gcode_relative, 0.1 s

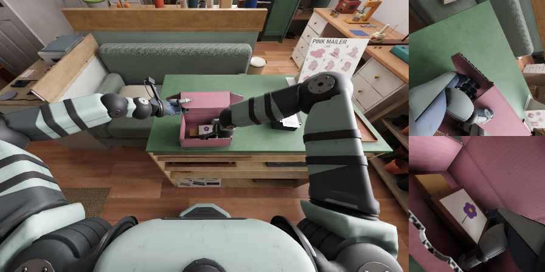R 513 -54 863, 3 0 -100, 100 9 3, 81, tips 13 -10 103, 18 84 105, 3 90 105, -11 90 102. L 550 72 1033, 38 -92 -8, -45 -26 85, 47, tips 12 -10 104, 18 -69 104, 3 -69 105, -11 -70 102. Base. Head 0 57. Camera 118 1 1441, 54 0 -84, 0 -100 0

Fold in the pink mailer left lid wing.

T1 G91 G1 X0.3 Y-0.3 Z-0.2 A0.0 B0.0 C0.0 S69.1
T2 G91 G1 X-1.3 Y9.9 Z10.6 A0.1 B-0.9 C0.0 S51.1
T2 M100 (thumb) 0.1 4.5 0.4
T2 M100 (index) -0.4 -4.3 -0.1
T2 M100 (middle) 0.0 -3.9 0.0
T2 M100 (ring) 0.0 -3.9 0.0
